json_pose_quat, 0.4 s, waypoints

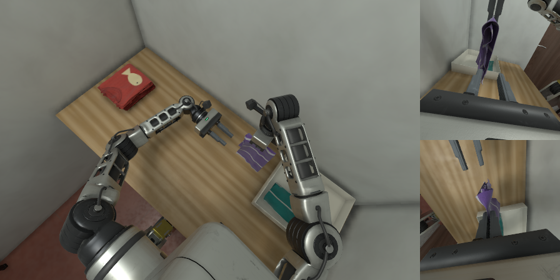R 518 28 1070, -1 -10 -100, 100 0 -1, 3. L 499 135 970, 0 -100 -9, -100 0 0, 34. Base. Camera 224 61 1653, 31 16 -94, 63 -77 8
{"right": {"position": [0.518, 0.028, 1.070], "rotation": [0.032, 0.707, 0.705, -0.037], "gripper": 0.003}, "left": {"position": [0.499, 0.135, 0.970], "rotation": [0.478, 0.523, -0.521, 0.476], "gripper": 0.034}, "base": [0.000, 0.000, 0.000]}

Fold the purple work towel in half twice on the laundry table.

{"right": {"position": [0.518, 0.027, 1.070], "rotation": [0.026, 0.708, 0.706, -0.031], "gripper": 0.004}, "left": {"position": [0.499, 0.122, 0.996], "rotation": [0.489, 0.511, -0.511, 0.488], "gripper": 0.037}}
